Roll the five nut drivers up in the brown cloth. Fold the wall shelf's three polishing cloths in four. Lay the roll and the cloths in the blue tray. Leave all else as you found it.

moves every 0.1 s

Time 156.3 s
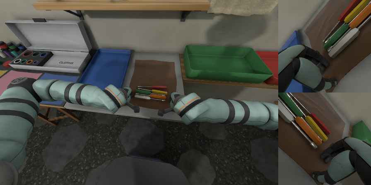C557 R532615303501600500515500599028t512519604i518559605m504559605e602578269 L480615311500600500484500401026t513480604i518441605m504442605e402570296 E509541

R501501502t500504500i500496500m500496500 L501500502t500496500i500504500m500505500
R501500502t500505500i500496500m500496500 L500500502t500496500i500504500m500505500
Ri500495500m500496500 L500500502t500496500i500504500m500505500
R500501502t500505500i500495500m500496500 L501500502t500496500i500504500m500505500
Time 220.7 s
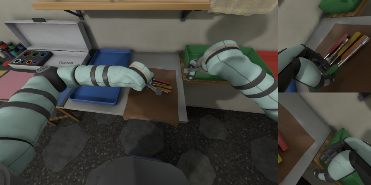C557 R552595330500600500513500599020t513523604i518556605m504556605e605577265 L505606327502600506464506407013t512475604i518450606m503449605e421567304 E509541

L503497514505503497500
L503498514505503498500
L502502512506504498500
L501506510506504497500
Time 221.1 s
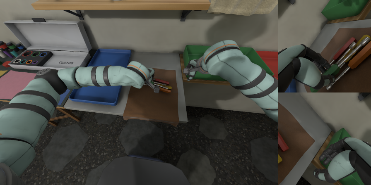C557 R552595330500600500513500599020t513523604i518556605m504556605e605577265 L507607333506599513460515410013t512475604i518450606m503449605e420569303 E509541

L500508505504502498500
L500508501502501499500
L500507499
L500505499
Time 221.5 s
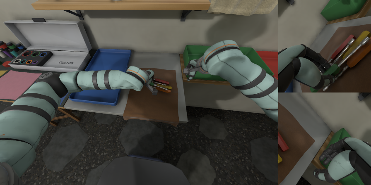C557 R552595330500600500513500599020t513523604i518556605m504556605e605577265 L507611334508598516458518411013t512475604i518450606m503449605e419572302 E509541

L500503499
L499500499
hold
hold
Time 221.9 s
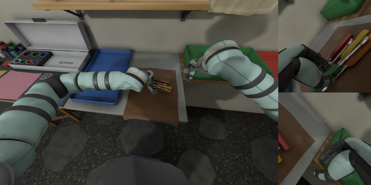C557 R552595330500600500513500599020t513523604i518556605m504556605e605577265 L507611334508598516458518411013t512475604i518450606m503449605e419573302 E509541

Lt503476491i499517493m500508497
Lt501490498i499507498m500503499
Lt500501500i499500500m500499500
Li499498500
